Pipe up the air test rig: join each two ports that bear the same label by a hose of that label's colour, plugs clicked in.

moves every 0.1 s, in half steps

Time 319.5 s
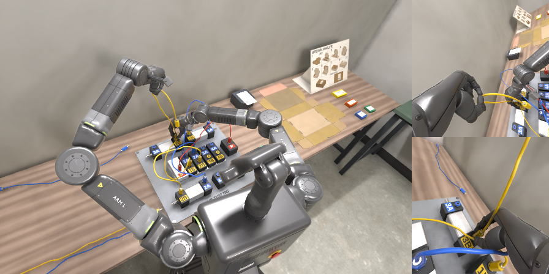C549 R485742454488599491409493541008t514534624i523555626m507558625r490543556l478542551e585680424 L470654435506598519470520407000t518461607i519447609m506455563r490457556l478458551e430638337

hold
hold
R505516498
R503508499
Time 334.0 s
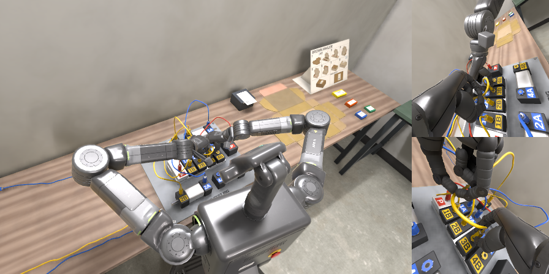C549 R528738428490599489413497549008t514534624i523555625m506558626r490543556l478542551e630672419 L516718410510598516449519416000t518461607i519447609m506455563r490457556l478458551e430655348

R501512498
hold
Rt502515495m499490496
R501502498t502518494i498492497m499489495
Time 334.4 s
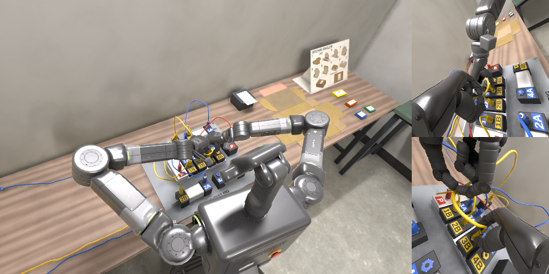C549 R528740428490599489413497549007t514534624i523555625m506558626r490543556l478542551e630673419 L516718410510598516449519416000t518461607i519447609m506455563r490457556l478458551e430655348

Rt503520493i498491497m499488495
R501504498t503521492i498490496m500488494 Lt501492495
R503508497 Lt500500502i500501501m500500502r500501502l500501501
R503514497 Lt498514509i497482509m500502507r500502506l501502505
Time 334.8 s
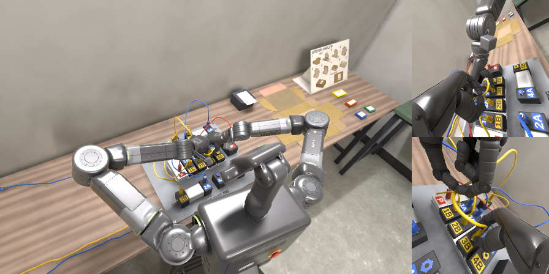C549 R528740428490599489413497549007t515535624i524555625m506558626r490543556l478542551e630673419 L516718410510598516449519416000t518461607i519447610m506455563r490458556l478458551e430655348

R503520497 Lt497526512i496471510m500501507r500503507l500501506
R503520497 Lt497531510i497473507m500500506r500501507l501501507
R504524495501500498500 Li498482503m500500506
R506528496 Lt499510501m500500504r500500502l501501503
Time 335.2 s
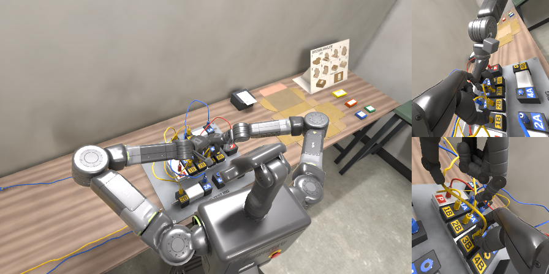C549 R528742428490599490413496549007t515535623i524556625m506558625r490543556l478542551e630675419 L516718410510598516448519416040t514491620i515416620m506457572r490460565l479460559e430655348

R503522497t501519493 Lt500502500i500496501r500500502
Rt502520492i498491496 Lr500500501
hold
hold
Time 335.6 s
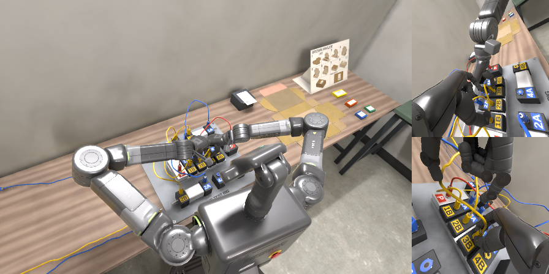C549 R528742428489599490413496549006t515535623i524555624m506558625r490543556l478542551e630675419 L516718410510598516448519416044t515493620i515413621m506457574r490460566l479461560e430655349

hold
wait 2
L497500501
hold
hold
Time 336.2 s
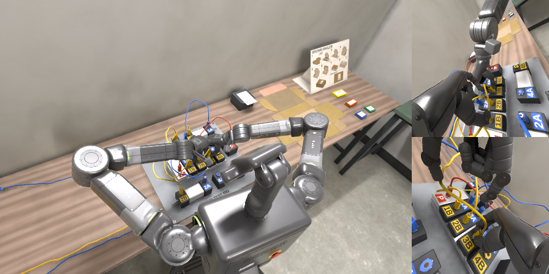C549 R528742428489599490413496549006t515535623i524555624m506558625r490543556l478542551e630675419 L516718410510598516448519416044t515493620i515413621m506457574r490460566l479461560e430655348

L499498502
hold
R503514497
R501506498
R499500497
R498494499
